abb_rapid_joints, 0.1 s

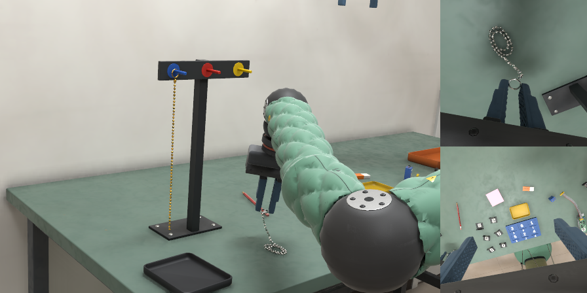R joints 122 7 -110 54 -56 97 -136, 921 59 505, 0 0 -100, 0 -100 0, 110. L joints 25 75 -23 116 72 -91 -4, 650 540 80, 16 2 -99, 57 82 11, 17. Torso joints 591. Camera -251 1274 482, 80 -55 -24, -55 -83 6
T_ROB_R: MoveAbsJ [122.3,6.6,-109.7,54.5,-55.6,96.7,-135.7], vmax, fine, tool0;
T_ROB_R: g_MoveTo 110.0;
T_ROB_L: MoveAbsJ [24.7,74.5,-23.2,116.2,72.2,-90.7,-3.9], vmax, fine, tool0;
T_ROB_L: g_MoveTo 16.6;
Set_torso [591.0];

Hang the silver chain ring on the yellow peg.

T_ROB_R: MoveAbsJ [122.3,6.6,-109.7,54.3,-55.6,96.7,-135.7], vmax, fine, tool0;
T_ROB_L: MoveAbsJ [22.5,79.3,-18.8,120.2,72.5,-84.8,2.2], vmax, fine, tool0;
T_ROB_L: g_MoveTo 13.4;
